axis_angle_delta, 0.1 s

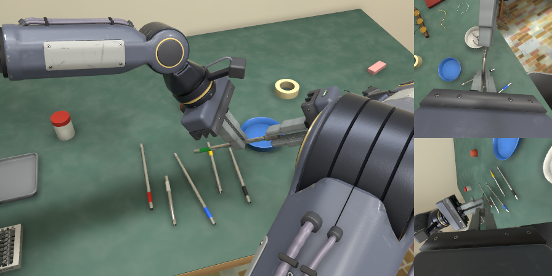R 629 -142 170, 0 85 -53, -12 -52 -84, 11. L 628 -75 137, 17 -51 -84, -98 -9 -15, 7. Camera 131 -233 655, 65 29 -70, 38 -92 -2

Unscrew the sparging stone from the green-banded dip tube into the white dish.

right position: 0.1 0.0 0.1; rotation: 0.00 -0.85 0.53 31.1; gripper: 0.0
left position: 0.0 0.0 0.0; rotation: -0.95 0.29 -0.15 0.1; gripper: 0.0
